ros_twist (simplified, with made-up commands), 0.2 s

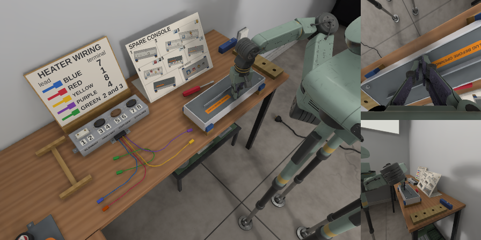R 499 107 106, 0 0 -100, 30 95 0, 5. Base. Camera -41 705 960, 51 -28 -81, -51 -86 -2

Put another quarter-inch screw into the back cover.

twist: {linear: {x: -0.006, y: -0.012, z: -0.001}, angular: {x: 0.00, y: 0.00, z: -2.18}}
gripper: {position: 0.000}
cmd_vel: {linear: {x: 0.000, y: 0.000}, angular: {z: 0.00}}
